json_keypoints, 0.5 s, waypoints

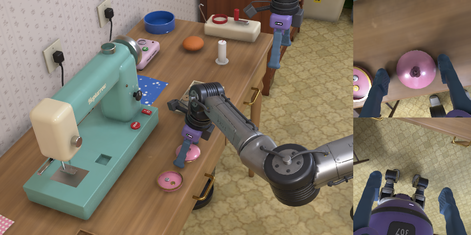R 444 31 254, 0 0 -100, 0 -100 0, 100. L 631 226 16, 29 0 -96, 0 -100 0, 86. Camera 232 1067 897, 35 -69 -63, -91 -41 -5
{"right": {"points": [443.5, 30.9, 373.6, 443.5, 91.0, 253.6, 443.5, -29.0, 253.6]}, "left": {"points": [595.2, 225.8, 130.8, 630.5, 172.7, 16.2, 630.7, 278.8, 16.1]}}

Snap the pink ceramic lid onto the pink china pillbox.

{"right": {"points": [443.7, 31.0, 373.4, 443.7, 91.0, 253.4, 443.8, -29.0, 253.4]}, "left": {"points": [595.3, 225.7, 131.8, 630.5, 190.9, 17.1, 630.7, 260.5, 17.1]}}
